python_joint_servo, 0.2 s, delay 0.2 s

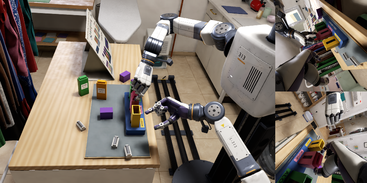R joints 52 73 -58 129 70 -49 -25, 476 -222 146, 41 -12 -90, 31 95 1, 37, tips 15 10 124, 15 82 125, 6 43 73, -10 40 63, -22 39 57. L joints 43 31 -69 132 -2 -59 -23, 491 -25 180, 95 -1 -33, 1 100 1, 44, tips 14 -6 124, 15 -87 125, 6 -43 74, -10 -40 66, -21 -39 59. Torso joints 738. Base. Camera 823 498 796, -34 -70 -62, -92 37 9
right.servo_j([0.908, 1.271, -1.012, 2.251, 1.217, -0.864, -0.429])
right.gripper.move(0.037)
right.move_thumb(0.015, 0.010, 0.124)
right.move_index(0.015, 0.082, 0.125)
right.move_middle(0.006, 0.043, 0.073)
right.move_ring(-0.010, 0.040, 0.063)
right.move_little(-0.022, 0.039, 0.057)
left.servo_j([0.751, 0.544, -1.212, 2.299, -0.040, -1.022, -0.407])
left.gripper.move(0.044)
left.move_thumb(0.014, -0.006, 0.124)
left.move_index(0.015, -0.087, 0.125)
left.move_middle(0.006, -0.043, 0.074)
left.move_ring(-0.010, -0.040, 0.066)
left.move_little(-0.021, -0.039, 0.059)
torso.move(0.738)
base.move(0.000, 0.000, 0.000)

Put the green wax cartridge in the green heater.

right.servo_j([0.966, 1.282, -0.964, 2.275, 1.233, -0.951, -0.332])
right.gripper.move(0.044)
right.move_thumb(0.015, 0.006, 0.124)
right.move_index(0.015, 0.087, 0.125)
right.move_middle(0.006, 0.043, 0.074)
right.move_ring(-0.010, 0.040, 0.066)
right.move_little(-0.022, 0.039, 0.059)
left.servo_j([0.752, 0.544, -1.212, 2.298, -0.039, -1.022, -0.407])
left.move_middle(0.006, -0.044, 0.074)
left.move_ring(-0.010, -0.040, 0.065)
left.move_little(-0.021, -0.039, 0.060)
